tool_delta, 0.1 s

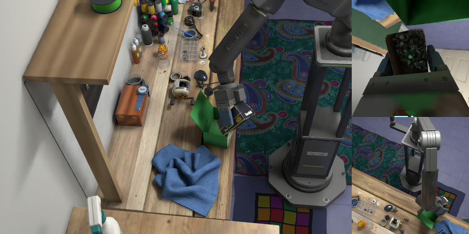R 91 1116 849, 16 74 -66, 61 45 65, 72. Camera 1254, -7 79 61, 100 9 0

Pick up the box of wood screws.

R504496497508495508495
